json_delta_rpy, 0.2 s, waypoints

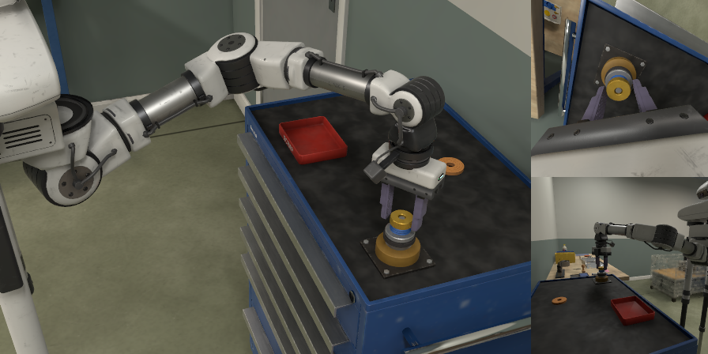R 741 -286 86, 1 0 -100, -48 88 0, 46. Base. Camera 137 -1027 831, 35 74 -58, 90 -43 0

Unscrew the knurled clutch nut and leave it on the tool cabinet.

{"arm": {"position": {"x": -0.2, "y": -0.5, "z": -0.5}, "rotation": {"roll": 0.1, "pitch": 0.5, "yaw": -29.0}}, "base": {"forward": -0.4, "left": 0.0, "turn_left": 0.0}}
